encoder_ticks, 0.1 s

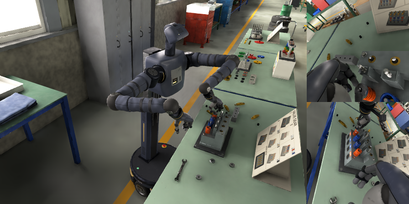R joints 65 85 -54 104 122 -82 -58, 419 -369 1089, 1 0 -100, 21 98 0, 36, tips 14 21 125, 24 72 125, 6 72 125, -10 40 66, -21 39 60. L joints 102 8 -109 112 82 -105 160, 428 45 992, 0 0 -100, -53 -85 0, 4, tips 17 -32 106, 18 -60 107, 6 -43 74, -10 -40 66, -21 -39 59. Torso joints 730. Base. Camera 883 -1178 1823, -54 66 -53, 76 65 3
2790,3012,1435,3232,3436,1118,1383,36,14,21,125,24,72,125,6,72,125,-10,40,66,-21,39,60,3206,2143,810,3320,2979,855,3863,4,17,-32,106,18,-60,107,6,-43,74,-10,-40,66,-21,-39,59,730,0,0,2048

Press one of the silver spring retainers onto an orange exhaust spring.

2790,3012,1435,3232,3435,1118,1383,36,15,22,125,24,72,125,6,72,125,-10,40,66,-21,39,60,3205,2143,809,3319,2977,856,3864,5,17,-33,107,18,-62,108,6,-44,73,-10,-40,67,-22,-39,59,730,0,0,2048
